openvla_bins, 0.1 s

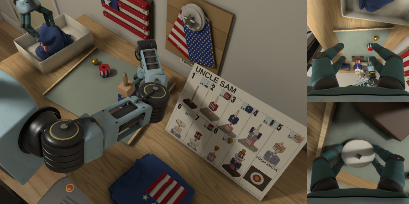R -23 -65 1189, 1 60 80, -100 -1 2, 64, tips 20 -40 131, 19 41 131, -19 42 131, -19 -41 131. L -447 -296 1105, 31 74 60, 59 -65 49, 62, tips 19 39 131, 19 -39 131, -19 -39 131, -19 39 131. Base. Camera 935, -1 -61 -80

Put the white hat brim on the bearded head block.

127 123 119 128 128 128 113 128 127 129 128 130 129 128 129 130 128 127 129 128 128 128 128 128 128 141 128 128 128 128 128 128 128 128 128 128 128 128 128 128 128
